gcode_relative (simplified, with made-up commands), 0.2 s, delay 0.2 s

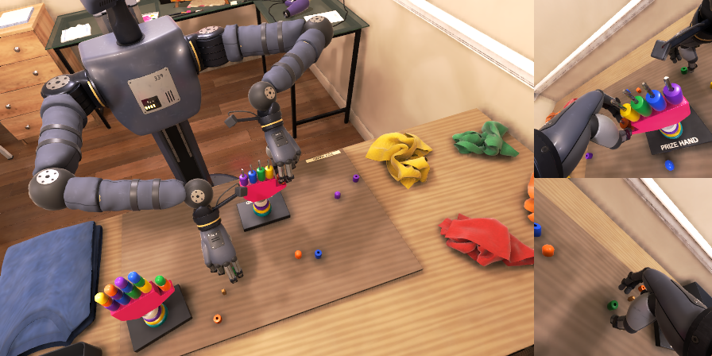R 631 -21 58, 5 -1 -100, 99 -12 6, 50, tips 14 14 124, 24 79 126, 7 79 126, -10 41 66, -22 39 60. L 510 205 161, 4 -4 -100, -100 3 -4, 15, tips 14 -31 124, 23 -61 125, 6 -61 124, -10 -43 56, -22 -42 51. Base. Camera 995 -27 811, -59 23 -77, 48 87 -10

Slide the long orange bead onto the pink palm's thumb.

T1 G91 G1 X0.1 Y0.1 Z-2.1 A0.0 B0.0 C0.0 S44.4
T1 M100 (thumb) 1.0 4.0 0.0
T1 M100 (index) 0.0 -5.0 0.0
T1 M100 (middle) 0.0 -5.0 0.0
T2 G91 G1 X0.0 Y0.0 Z0.0 A0.0 B0.0 C0.0 S0.0
T2 M100 (thumb) -0.7 3.1 0.3
T2 M100 (index) 0.1 -1.8 0.1
T2 M100 (middle) 0.1 -1.0 1.0
